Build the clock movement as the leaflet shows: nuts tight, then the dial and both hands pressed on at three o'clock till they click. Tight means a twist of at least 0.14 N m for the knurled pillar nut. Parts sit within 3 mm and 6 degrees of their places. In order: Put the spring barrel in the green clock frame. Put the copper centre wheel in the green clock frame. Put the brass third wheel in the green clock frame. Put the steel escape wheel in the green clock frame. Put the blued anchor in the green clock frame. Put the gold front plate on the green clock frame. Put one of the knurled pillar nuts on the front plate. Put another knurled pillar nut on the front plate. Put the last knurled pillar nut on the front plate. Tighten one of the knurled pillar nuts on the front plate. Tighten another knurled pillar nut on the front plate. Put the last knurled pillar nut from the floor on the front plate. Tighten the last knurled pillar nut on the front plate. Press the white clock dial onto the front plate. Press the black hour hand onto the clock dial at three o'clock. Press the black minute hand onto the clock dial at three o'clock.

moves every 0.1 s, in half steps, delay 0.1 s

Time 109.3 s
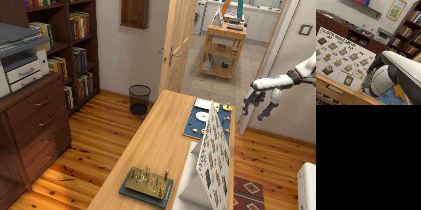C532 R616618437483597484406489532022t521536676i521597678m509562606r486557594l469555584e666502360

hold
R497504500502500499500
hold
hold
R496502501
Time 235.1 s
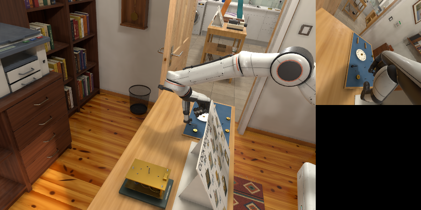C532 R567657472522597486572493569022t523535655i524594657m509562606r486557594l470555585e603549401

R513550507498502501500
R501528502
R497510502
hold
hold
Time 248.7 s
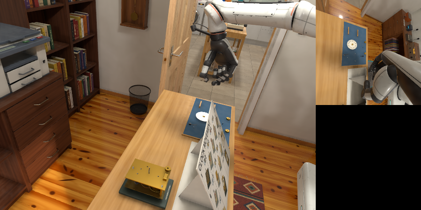C532 R572599462476585454579545542018t524538655i524595656m509561605r486557594l470556584e628523397

R582520558508480491500
R579524557510480490500
R576532560512478486500
R573538559513478484500
R567546559516478485500
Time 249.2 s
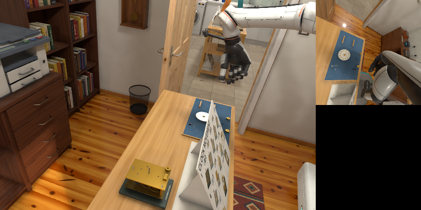C532 R596606478492590457571536560018t524538655i524595656m509561605r486557594l470556584e636520400

R563552560519478485500
R559560558522480485500
R552566556522480485500
R548574554522480485500
R543582550520482487500
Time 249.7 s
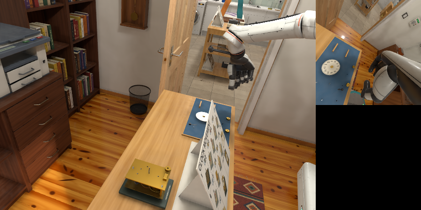C532 R615621494511595471560517578018t524538655i524595656m509561605r486557594l470556584e639521402

R535588544520484489500
R531594539518486491500
R526600533517488492500
R520604528515490493500
R511606520512494496500
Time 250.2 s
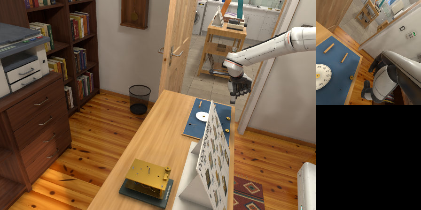C532 R626646506523596486550501587018t524538655i524595656m509561605r486557594l470556584e638526409

R506600513509496498500
R501582507
R497558502504498499500
R496530501
R496512501
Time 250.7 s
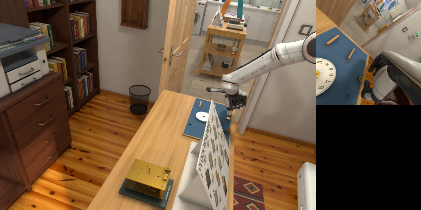C532 R628667509525596491547496588018t524538655i524595656m509561605r486557594l470556584e634536417

hold
hold
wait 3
R499502498
hold
hold
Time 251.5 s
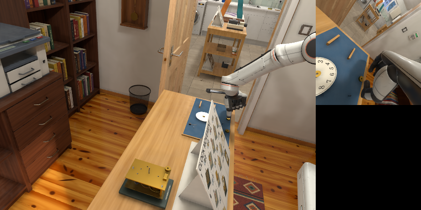C532 R628668509525597492547496588018t524538655i524595656m509561605r486557594l470556584e634537417

R497502500
hold
R497504500
R497516500
R497530500
R497538500
R497536500
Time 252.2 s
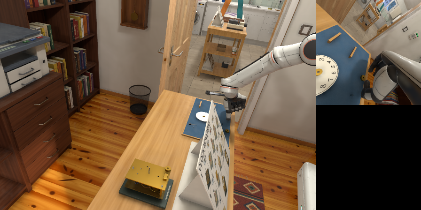C532 R628672508525596491547496588018t524538655i524595656m509561605r486557594l470556584e633538418

R497532500
R497526500
R497516500
hold
hold
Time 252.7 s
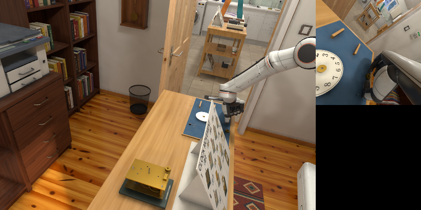C532 R628678508525597492547496588018t524538654i524595656m509561605r486557594l470556584e632542421

Rt501503500i500498500
Rt501505500i501495500
hold
Ri500495500
Ri500495500
Rt500501500
Rt500502500i501495500
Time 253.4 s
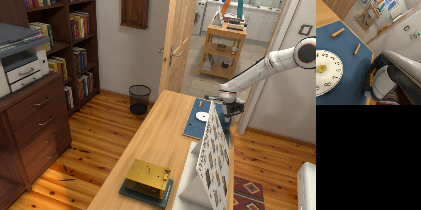C532 R628678508525597492547496588010t525543654i525589656m509561605r486557594l470556584e632542421

Rt500503500i501495500
Rt500504500i501495500
Rt500499500i499500500
Rt500501499i500498499m500500499r500500499
Rt500504498i500496498m500500496r500500496l500501497
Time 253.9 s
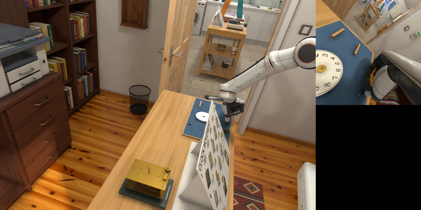C532 R628677508525597492547496588006t525545655i526584657m509561605r486557594l470556584e632542421

Ri501495497m500499495l501501496
Rt501506498i501495498m500500495r500500496
Ri501495498m500500495r500500496l501501497
Rm500500495r500500496l501501497
Rm500500496r500501496l500501497
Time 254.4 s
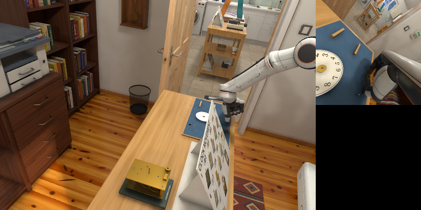C532 R628678508525597492547496588005t525546654i526583656m509561599r486557589l470557580e632542421

Rm500500496r500501496l500501497
R498494501m500500496r500501496l500501497
R498484501
R497478500m500501497r499501497l500501497
R494476499
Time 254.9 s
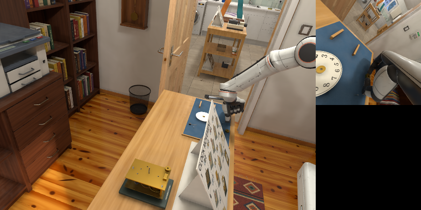C532 R628676508525597492547496588005t525546654i526583656m509561592r486558583l470559575e632541420

R489464496
R480448491497498500500m500502498r500502498l500500499
R457436481494496502500
R436434472491494505500
R422444463488494504500
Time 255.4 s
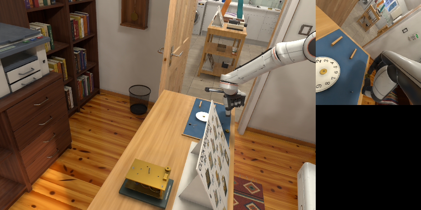C532 R623663506524597491546497589006t525546654i526583656m509564589r486560580l469559573e633534414

R415454458488494504500
R410464454488492504500
R409468450488492504500
R409476450487492503500
R409478447488492504500
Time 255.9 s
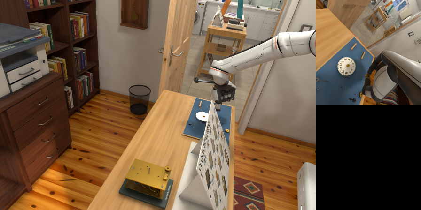C532 R600650494521596484539507592006t525546654i526583656m509564589r486560579l469559572e628529405

R408482443488490504500
R411484440488490504500
R414486438490490503500
R415488432491490502500
R418490430494490502500
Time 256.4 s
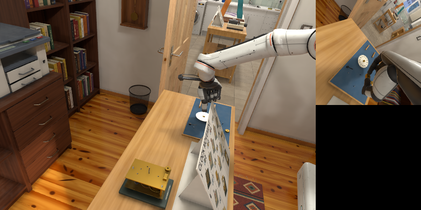C532 R577644477520595477530516594006t525546654i526583656m509564589r486560579l469559572e621528399

R421494427494488502500
R425494422494488502500
R429496418496488501500
R434498414498488501500
R437500412500488500500
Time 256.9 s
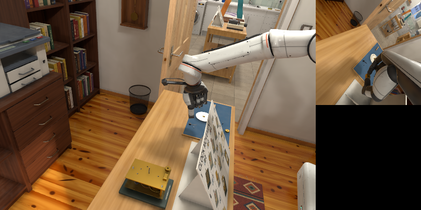C532 R556641456522594476520520596006t525546654i526583656m509564589r486560579l469559572e614528389

R441500407503486500500
R445500406503486500500
R452502405503486500500
R454504401506486501500
R459506400507488499500
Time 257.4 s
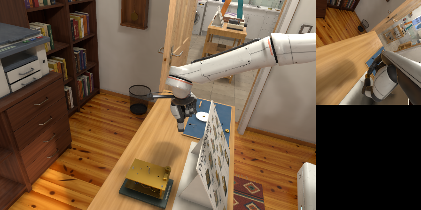C532 R541640430525595482507516598006t525546654i526583656m509564589r486560579l469559572e610526377

R461506400507488499500
R463510399508486501500
R469510400508486501500
R470514396508486501500
R470516396508486501500
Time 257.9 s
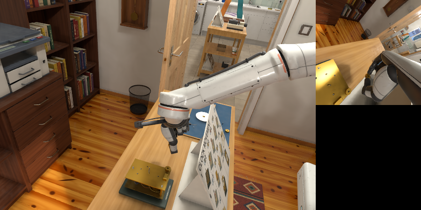C532 R531642403527596495494507600006t525546654i526583656m509564589r486560579l469559572e607526363

R472520397510486503500
R477524403510486503500
R482532423507488502500
R485538443504492502500
R492536473
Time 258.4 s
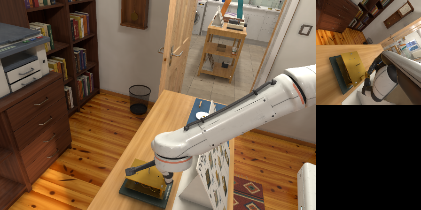C532 R524647376525596509481496598006t525546654i526583656m509564589r486560579l469559572e603530349

R496530495
R498518504
hold
hold
hold
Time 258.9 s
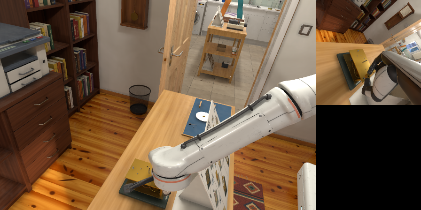C532 R523653373524597510480495598006t525546654i526583656m509564589r486560579l469559572e600533346

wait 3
R500504503
hold
hold
R498502504
hold
R500504503
R501508502502498499500
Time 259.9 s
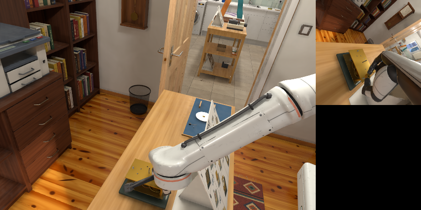C532 R523653373524597509480496598006t525546654i526583656m509564589r486560579l469559572e600532347

R503510500
R501514502502498499500
R500514503
R500514503
R500514503
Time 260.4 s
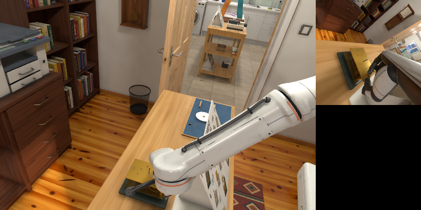C532 R524655373525596511478495597006t525546654i526583656m509564589r486560579l469559572e600533346

R497514502
R497512502
R500508503
hold
hold
